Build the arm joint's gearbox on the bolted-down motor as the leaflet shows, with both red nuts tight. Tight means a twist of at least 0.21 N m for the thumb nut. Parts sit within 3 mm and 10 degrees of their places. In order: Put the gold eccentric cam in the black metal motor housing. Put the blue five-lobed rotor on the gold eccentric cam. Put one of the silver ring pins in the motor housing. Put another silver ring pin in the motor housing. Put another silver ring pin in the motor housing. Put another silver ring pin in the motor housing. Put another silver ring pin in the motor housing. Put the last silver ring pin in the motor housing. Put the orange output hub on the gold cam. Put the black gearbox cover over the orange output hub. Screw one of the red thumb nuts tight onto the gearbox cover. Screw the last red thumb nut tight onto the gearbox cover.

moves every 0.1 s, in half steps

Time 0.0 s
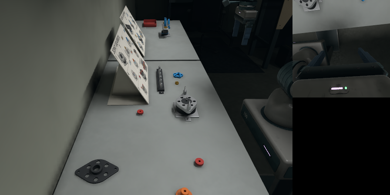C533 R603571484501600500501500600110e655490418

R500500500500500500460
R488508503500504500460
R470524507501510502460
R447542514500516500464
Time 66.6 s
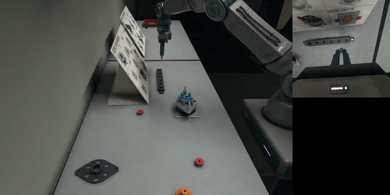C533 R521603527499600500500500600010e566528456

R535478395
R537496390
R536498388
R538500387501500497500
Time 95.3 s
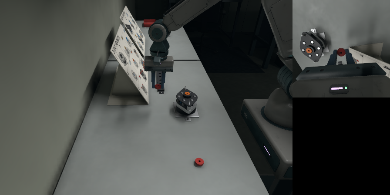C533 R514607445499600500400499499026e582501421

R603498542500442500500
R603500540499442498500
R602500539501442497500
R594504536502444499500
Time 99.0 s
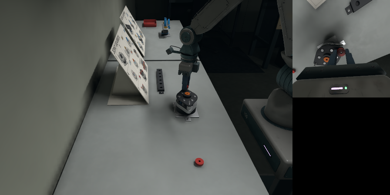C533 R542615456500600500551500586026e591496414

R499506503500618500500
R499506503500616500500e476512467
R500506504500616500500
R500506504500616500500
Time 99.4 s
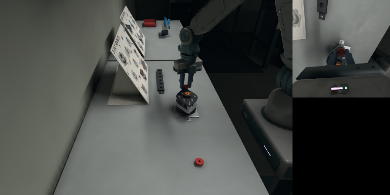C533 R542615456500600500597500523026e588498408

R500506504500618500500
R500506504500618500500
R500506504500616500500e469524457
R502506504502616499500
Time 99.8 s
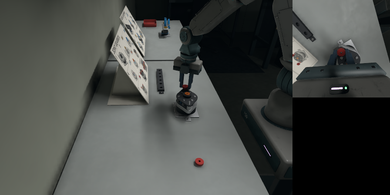C533 R542615456500600499584500446026e583501401

R502506504502616499500
R503506505502616499500
R503506505499616498500
R503508505499618498500
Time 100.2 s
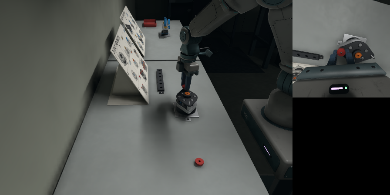C533 R542614456500600499520500402026e577507392

R503508505501610497500e458546453
R503506505502572499500e471536465
R502506504502530499500
hold
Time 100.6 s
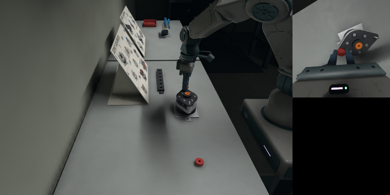C533 R542614456499600499469499405026e573513385

hold
R500500500500500500500
hold
hold
hold
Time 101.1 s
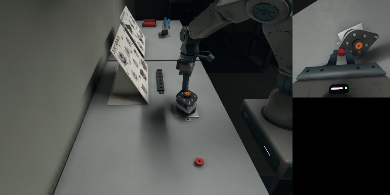C533 R542614456499600499468499405026e573513385

R502502504502456499511
R502506504502412499500
R502504504502388499500
R500500500500386500500
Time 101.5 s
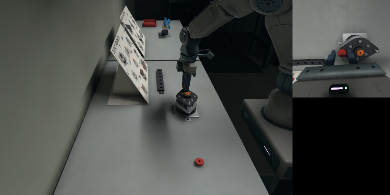C533 R542615456500600500516500401037e576508391

R501498497500386500500
R500498500500386500500
R500498500500386500500
R500498500500386500500
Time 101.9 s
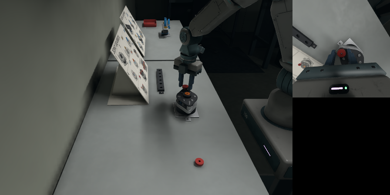C533 R542615456500600500582500443037e583502400

R502498499500386500500
R500498500500386500500e521484532
R500500500500386500500
R499500498500386500500
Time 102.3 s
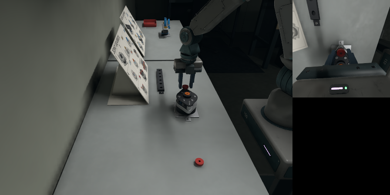C533 R542615456500600500598500519037e587498407

R500500500500386500500
R500498500500388500500
R500500500500388500500
R500500500500386500500
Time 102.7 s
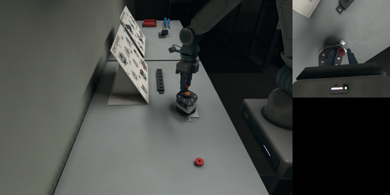C533 R542615456500600500555500583037e591496414

R500500500500386500500
R500500500500386500500
R500500500500386500500
R500500500500386500500e509498514
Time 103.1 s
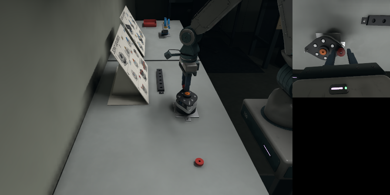C533 R543615456500600500478500598037e594495419

R500498500500386500500
R499498498500386500500
R500500500501386502500
R500500500501394502500
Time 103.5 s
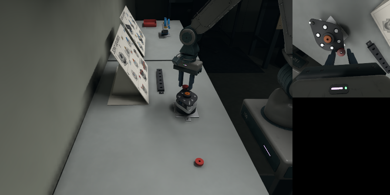C533 R542615456500600500415500553037e596495422

R500500500500430500500
hold
hold
R500500500500500500463
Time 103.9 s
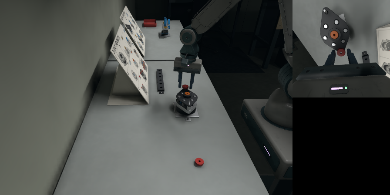C533 R542615456500600500403500524037e596495423

hold
R500500500
hold
R500500500500508500500
R500500500500546500500
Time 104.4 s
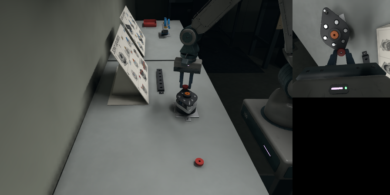C533 R542615456500600500403500525026e596495423

R500500500500588500500
R500500500500614500500
R500500500500618500500
R500500500500618500500
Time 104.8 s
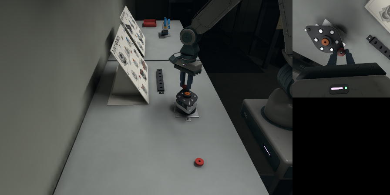C533 R542615456500600500442500582026e595495420

R500500500500618500500e486504474
R500502500500618500500
R500502500500618500500
R501502502498618501500
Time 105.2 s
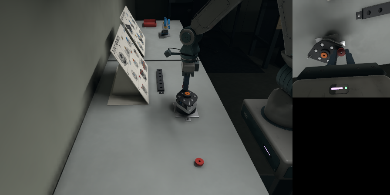C533 R542615456500600501521499598026e592496415

R501502502498620501500
R501502502500618500500
R501502502500618500500e479510468
R501502502500618500500
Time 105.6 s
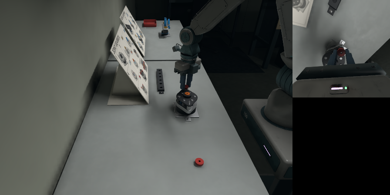C533 R542615456500600500586500551026e589497410

R501502502500620500500
R501502502500618500500
R502502504500618500500
R502502504500618500500e472522458
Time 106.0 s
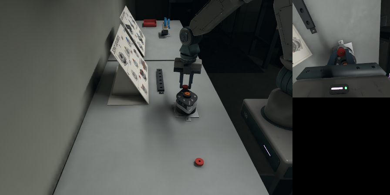C533 R542615456500600500596500471026e585500403

R502502504500620500500
R502504504500618500500
R503504503500618500500
R503504503500618500500
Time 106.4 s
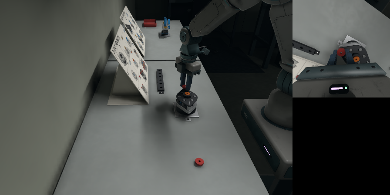C533 R542615456500600500544500410026e579505394

R503504503499620498500e459544451
R503504503499620498500
R503504503501618497500
R504504503501618497500
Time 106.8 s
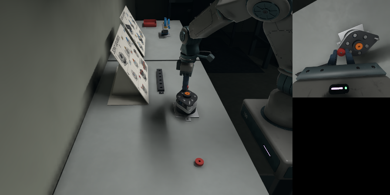C533 R542615456499600500463500407026e572513385

R504504503499612498500
R504504503499574498500
hold
hold
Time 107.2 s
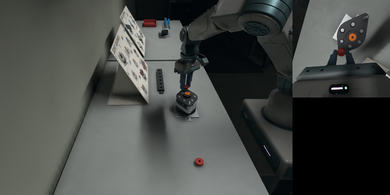C533 R542614456499600500421500439026e568520380

hold
R500500500500500500500
hold
hold
hold
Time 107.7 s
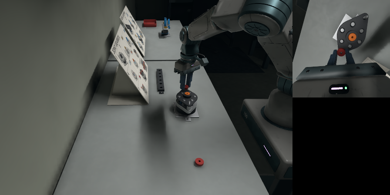C533 R542614456500600500421500439026e568520380

R501502502500454500511
R503504501500408500500
R503504501500384500500
R501500502500382500500
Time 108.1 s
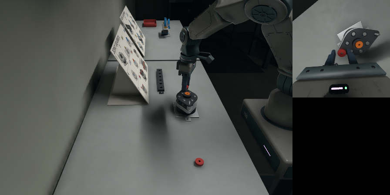C533 R542615456500600500469500405037e572514385

R500498500500382500500
R500498500500382500500
R499500498500384500500
R499500498500384500500
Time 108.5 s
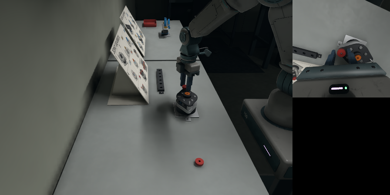C533 R542615456500600500549500413037e579505394

R500498500500384500500
R500498500501382502500e529476539
R500498500501382502500
R500500500500382500500
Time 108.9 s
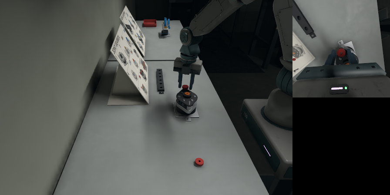C533 R542615456500600500597500477037e585500403

R500500500500384500500
R500500500500384500500
R500498500500384500500
R500498500500384500500
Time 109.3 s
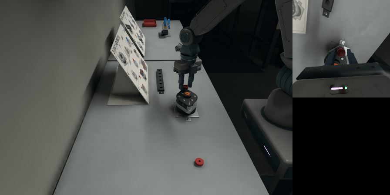C533 R542615456500600500584500555037e589497410

R500500500500384500500
R500500500500382500500
R500500500500382500500
R500500500500384500500
